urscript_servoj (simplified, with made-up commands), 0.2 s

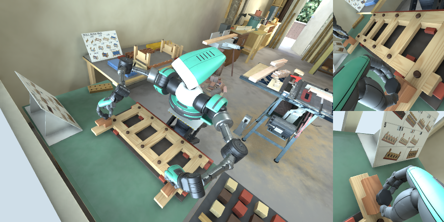R joints 124 55 -101 111 67 -103 104, 542 -272 134, 0 0 -100, 58 -81 0, 30, tips 12 23 124, 24 69 125, 6 67 125, -10 43 56, -22 41 51. L joints 103 49 -74 63 122 -107 -92, 554 289 134, 1 -2 -100, 42 91 -1, 31, tips 15 -23 125, 24 -70 126, 6 -69 126, -10 -43 56, -22 -42 51. Torso joints 161. Base. Camera 914 402 849, -64 -42 -65, -65 74 16
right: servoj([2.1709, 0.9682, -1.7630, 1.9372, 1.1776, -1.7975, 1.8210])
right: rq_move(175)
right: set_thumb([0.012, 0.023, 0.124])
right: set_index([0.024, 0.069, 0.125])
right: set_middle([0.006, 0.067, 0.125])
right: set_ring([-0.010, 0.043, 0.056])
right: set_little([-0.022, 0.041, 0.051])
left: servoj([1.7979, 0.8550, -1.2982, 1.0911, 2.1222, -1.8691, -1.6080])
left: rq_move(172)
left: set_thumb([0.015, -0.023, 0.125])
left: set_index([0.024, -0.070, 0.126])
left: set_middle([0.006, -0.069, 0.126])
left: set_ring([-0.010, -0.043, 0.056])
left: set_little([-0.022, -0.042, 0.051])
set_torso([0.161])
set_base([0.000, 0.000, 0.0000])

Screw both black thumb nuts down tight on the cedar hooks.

right: servoj([2.1803, 1.0483, -1.7619, 1.9992, 1.1465, -1.6634, 1.5956])
right: rq_move(170)
right: set_thumb([0.013, 0.023, 0.124])
right: set_index([0.024, 0.071, 0.125])
right: set_middle([0.006, 0.068, 0.125])
right: set_little([-0.021, 0.041, 0.051])
left: servoj([1.7743, 0.9553, -1.2762, 1.2279, 2.1137, -1.7139, -1.3812])
left: rq_move(166)
left: set_thumb([0.014, -0.023, 0.124])
left: set_index([0.024, -0.072, 0.126])
left: set_middle([0.006, -0.071, 0.126])
left: set_ring([-0.011, -0.042, 0.056])
